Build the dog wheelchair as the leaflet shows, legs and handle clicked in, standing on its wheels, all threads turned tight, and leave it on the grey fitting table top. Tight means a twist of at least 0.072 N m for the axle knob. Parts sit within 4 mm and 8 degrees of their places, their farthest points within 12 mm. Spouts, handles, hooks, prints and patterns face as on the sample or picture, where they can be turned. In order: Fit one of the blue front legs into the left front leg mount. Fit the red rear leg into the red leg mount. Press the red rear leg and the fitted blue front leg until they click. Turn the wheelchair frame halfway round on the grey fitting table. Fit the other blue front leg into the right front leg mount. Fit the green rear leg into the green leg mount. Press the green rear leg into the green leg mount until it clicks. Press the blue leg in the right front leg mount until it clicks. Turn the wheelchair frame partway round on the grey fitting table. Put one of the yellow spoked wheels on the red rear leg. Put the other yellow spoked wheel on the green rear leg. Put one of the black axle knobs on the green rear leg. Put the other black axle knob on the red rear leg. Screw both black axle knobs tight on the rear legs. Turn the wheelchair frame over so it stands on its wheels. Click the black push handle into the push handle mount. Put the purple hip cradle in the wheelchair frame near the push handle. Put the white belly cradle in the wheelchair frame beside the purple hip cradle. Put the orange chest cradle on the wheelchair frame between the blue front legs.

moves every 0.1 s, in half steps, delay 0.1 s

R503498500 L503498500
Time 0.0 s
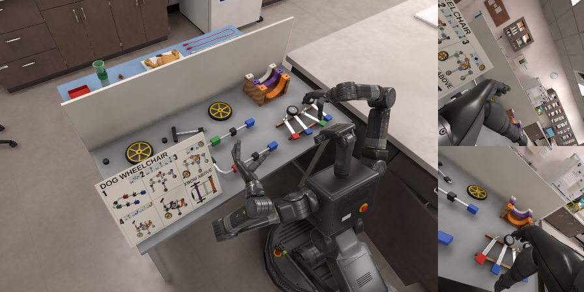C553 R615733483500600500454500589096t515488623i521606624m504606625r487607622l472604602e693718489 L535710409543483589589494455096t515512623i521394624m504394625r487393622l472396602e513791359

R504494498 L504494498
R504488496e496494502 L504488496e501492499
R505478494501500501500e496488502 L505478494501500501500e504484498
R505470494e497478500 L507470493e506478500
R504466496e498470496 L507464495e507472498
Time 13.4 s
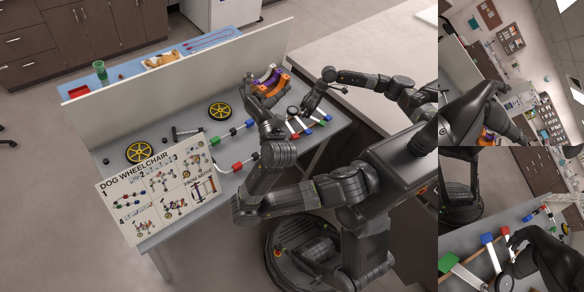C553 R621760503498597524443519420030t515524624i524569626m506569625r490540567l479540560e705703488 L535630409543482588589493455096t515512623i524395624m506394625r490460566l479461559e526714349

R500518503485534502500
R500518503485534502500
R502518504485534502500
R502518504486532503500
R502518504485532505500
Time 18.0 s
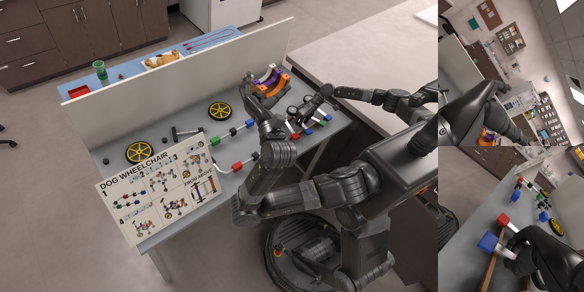C553 R621783505500600500410500457015t515531624i524561626m506561625r490540560l479541554e708718484 L535630409543482588589493455096t515512623i524395624m506394625r490460566l479461559e526715349

R501492499 L522506515500506508500t500489501i500514501m500511500
R503488500r500501498l500501498 L538514529502510515500t500489501i500514501m500512500
R504486501 L554522544502516521500t500487500i500511500m500512500
R504482501 L566530555503520527500t500488500i500511500m500512500
R503478500r499501499 L572534557501522528500t500487500i500511500m500512500
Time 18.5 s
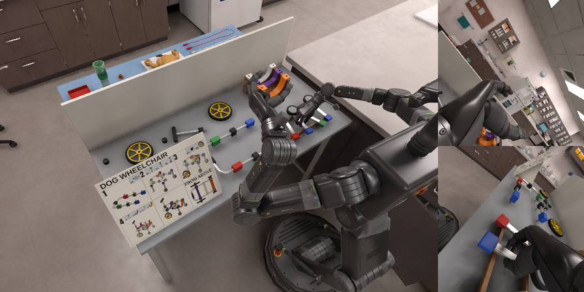C553 R620782504500600500410500457015t515532624i524561626m506561625r490541557l478541552e708717484 L542633414551486585586502449077t515500624i524410626m506407625r490460566l479461559e527718353

R503476500 L572538557503522530500t500487500i500511500m500512500
R503474500 L572540555503524530500t500488500i500512500m500512500
R503474500 L570542550503524530500t500490500i500511500m500512500
R503472500501500501500 L570546548503522530500t500491500i500506500m500505500
R504472498503500503500 L569548546503522527500t500498500i500503500m500505500
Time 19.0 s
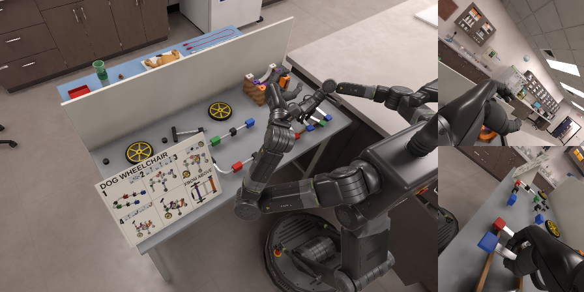C553 R621776505500600500410500457015t515531624i524561626m506561625r490542556l478542551e709714485 L561645430570501572569525432040t515481624i524428626m506426625r490460566l479461559e531726361

R506470497503500503500 L567550545503522527500t500497500
R506470500504500504500 L566552544503522530500i500502499
R507468501507500507500 L561554542503522530500t501490498i499506498m500505498r500500498l500500498e517524529
R508468500509500508500e526486502 L559558540501522528500t500499500i500501500m500501500r500499500l500501500e517524529
R510470501509500508500e527486500 L559560540503522530500i500498500r500500501
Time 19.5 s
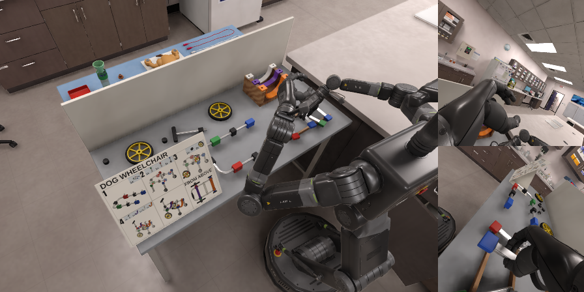C553 R621769505496600504410498457015t515532624i524561626m506561625r490542556l478542551e714711485 L579660442580520556545542421028t515475624i524433625m506431625r490460566l479461559e536734368

R510472501508500510500e525486499 L556560537503522530500t499503501l500500501
R510474501508500510500e525492496 L554564536503522530500i500498500
R511476502509500508500 L550566534503522530500
R511476502509500508500 L545566533503522530500
R514476502509500508500 L543568533501522528500
